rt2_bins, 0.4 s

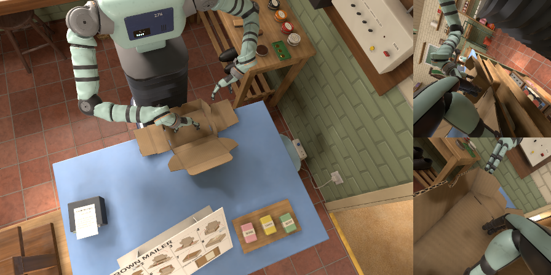R 424 34 872, 12 0 -99, 10 100 1, 81, tips 12 -11 103, 17 89 104, 1 91 104. L 327 248 912, 33 -14 -94, -8 98 -17, 81, tips 13 11 103, 18 -90 104, 3 -90 105. Base. Camera 869 -131 2031, -30 19 -93, 35 93 8

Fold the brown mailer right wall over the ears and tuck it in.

0 128 128 128 128 128 128 0 128 128 128 128 128 128 130 127 129 135 119 120 141 135 144 0 128 128 128 128 128 128 128 128 128 128 128 128
